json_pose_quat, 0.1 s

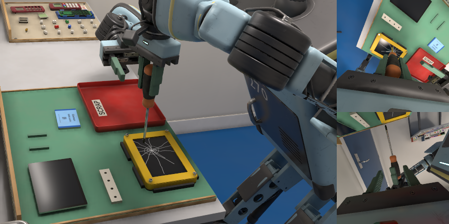R 429 -106 213, -2 99 -13, -100 -2 1, 56. L 429 -13 231, 3 2 -100, 35 -94 -1, 29. Base. Camera 758 813 708, -36 -78 -52, -93 35 13
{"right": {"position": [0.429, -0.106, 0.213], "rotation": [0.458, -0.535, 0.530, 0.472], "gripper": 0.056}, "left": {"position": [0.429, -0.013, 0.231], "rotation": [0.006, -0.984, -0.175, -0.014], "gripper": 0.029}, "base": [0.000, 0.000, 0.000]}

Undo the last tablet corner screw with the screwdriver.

{"right": {"position": [0.429, -0.087, 0.218], "rotation": [0.491, -0.505, 0.501, 0.502]}, "left": {"position": [0.434, -0.019, 0.231], "rotation": [0.002, -0.993, -0.119, -0.017], "gripper": 0.000}}
